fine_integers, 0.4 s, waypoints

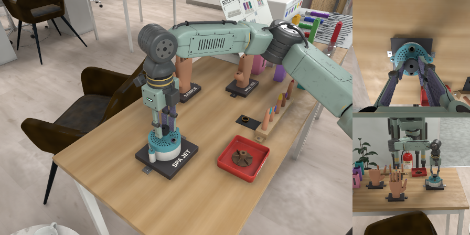R 735 57 107, 0 0 -100, -20 -98 0, 32. Base. Camera 462 513 579, 35 -69 -64, -90 -44 -3
73506,5728,10694,31248,-3117,46,3189,0,0,0

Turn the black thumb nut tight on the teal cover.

73558,5651,10686,26799,-16350,35,0,3,2,0
